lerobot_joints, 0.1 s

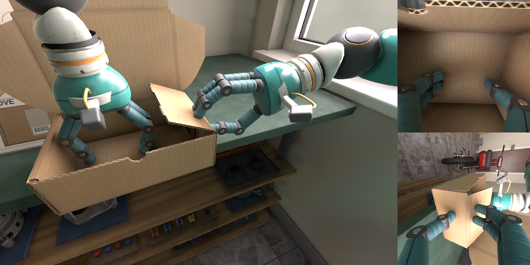R joints 13 59 -19 112 112 -45 -74, 396 -166 869, 27 88 -40, 1 41 91, 31, tips 0 -23 144, 12 28 147, -12 23 146. L joints 84 27 -77 88 73 -81 -17, 451 -15 819, 7 -1 -100, 10 99 -1, 74, tips 0 47 145, 12 -42 145, -12 -46 146. Torso joints 471. Base. Head -27 38. Camera 183 -40 1034, 70 -36 -61, -45 -89 0
{"right_j1.pos": 13.3, "right_j2.pos": 58.6, "right_j3.pos": -18.6, "right_j4.pos": 112.1, "right_j5.pos": 112.1, "right_j6.pos": -44.9, "right_j7.pos": -73.6, "right_grip.pos": 25, "right_thumb_x.pos": 0.0, "right_thumb_y.pos": -22.9, "right_thumb_z.pos": 144.2, "right_index_x.pos": 11.5, "right_index_y.pos": 28.0, "right_index_z.pos": 146.6, "right_middle_x.pos": -11.5, "right_middle_y.pos": 23.3, "right_middle_z.pos": 145.6, "left_j1.pos": 84.0, "left_j2.pos": 27.0, "left_j3.pos": -77.3, "left_j4.pos": 88.3, "left_j5.pos": 72.6, "left_j6.pos": -80.8, "left_j7.pos": -16.6, "left_grip.pos": 58, "left_thumb_x.pos": 0.0, "left_thumb_y.pos": 47.1, "left_thumb_z.pos": 145.1, "left_index_x.pos": 11.5, "left_index_y.pos": -41.5, "left_index_z.pos": 144.8, "left_middle_x.pos": -11.5, "left_middle_y.pos": -45.9, "left_middle_z.pos": 146.4, "t1.pos": 470.7, "forward.pos": 0.0, "left.pos": 0.0, "turn_left.pos": 0.0, "pan.pos": -27.0, "tilt.pos": 38.0}

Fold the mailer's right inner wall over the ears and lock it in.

{"right_j1.pos": 10.9, "right_j2.pos": 53.0, "right_j3.pos": -16.5, "right_j4.pos": 106.9, "right_j5.pos": 117.1, "right_j6.pos": -47.8, "right_j7.pos": -82.6, "right_grip.pos": 23, "right_thumb_x.pos": 0.0, "right_thumb_y.pos": -21.4, "right_thumb_z.pos": 143.8, "right_index_x.pos": 11.5, "right_index_y.pos": 23.7, "right_index_z.pos": 145.5, "right_middle_x.pos": -11.5, "right_middle_y.pos": 22.8, "right_middle_z.pos": 145.5, "left_j1.pos": 83.3, "left_j2.pos": 26.7, "left_j3.pos": -78.2, "left_j4.pos": 87.7, "left_j5.pos": 71.7, "left_j6.pos": -80.2, "left_j7.pos": -16.6, "left_grip.pos": 62, "left_thumb_x.pos": 0.0, "left_thumb_y.pos": 48.3, "left_thumb_z.pos": 145.6, "left_index_x.pos": 11.5, "left_index_y.pos": -46.4, "left_index_z.pos": 146.6, "left_middle_x.pos": -11.5, "left_middle_y.pos": -46.2, "left_middle_z.pos": 146.8, "t1.pos": 469.7, "forward.pos": 0.0, "left.pos": 0.0, "turn_left.pos": 0.0, "pan.pos": -27.0, "tilt.pos": 38.0}
